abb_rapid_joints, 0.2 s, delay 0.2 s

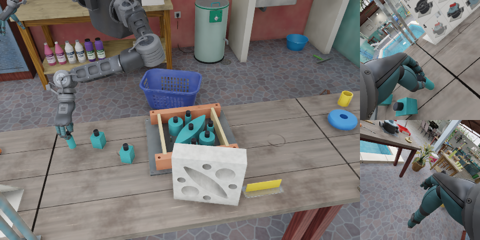R joints 10 139 -45 124 -35 10 157, 390 -514 1064, 0 0 -100, 100 0 0, 96, tips 15 -12 123, 21 106 124, 4 106 125, -13 107 122. L joints 77 70 -94 108 42 -75 93, 545 418 946, 0 0 -100, -71 -70 -1, 14, tips 15 -33 124, 24 -62 126, 7 -62 125, -10 -41 57. Torso joints 387. Base. Camera 762 1329 1721, -51 -55 -66, -72 70 -2
T_ROB_R: MoveAbsJ [9.8,138.5,-44.7,123.9,-34.7,9.8,156.6], vmax, fine, tool0;
T_ROB_R: g_MoveTo 96.0;
T_ROB_R: Set_thumb [14.9,-12.1,123.1];
T_ROB_R: Set_index [21.1,105.7,124.2];
T_ROB_R: Set_middle [3.9,106.3,125.3];
T_ROB_R: Set_ring [-12.6,106.7,121.6];
T_ROB_L: MoveAbsJ [77.3,70.4,-93.7,107.8,42.4,-75.1,93.0], vmax, fine, tool0;
T_ROB_L: g_MoveTo 13.8;
T_ROB_L: Set_thumb [15.2,-33.3,124.3];
T_ROB_L: Set_index [24.4,-62.1,125.6];
T_ROB_L: Set_middle [6.6,-62.1,125.3];
T_ROB_L: Set_ring [-10.0,-41.4,56.9];
Set_torso [386.7];
Set_base [0.0,0.0,0.0];

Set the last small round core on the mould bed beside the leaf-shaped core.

T_ROB_R: Set_thumb [14.9,-12.0,123.1];
T_ROB_L: MoveAbsJ [81.0,80.0,-88.7,115.9,48.1,-84.2,92.6], vmax, fine, tool0;
T_ROB_L: g_MoveTo 0.0;
T_ROB_L: Set_thumb [17.0,-49.2,119.4];
T_ROB_L: Set_index [22.3,-53.1,122.6];
T_ROB_L: Set_middle [5.6,-54.1,122.3];
T_ROB_L: Set_ring [-10.0,-42.7,55.6];
Set_base [0.0,0.1,0.0];
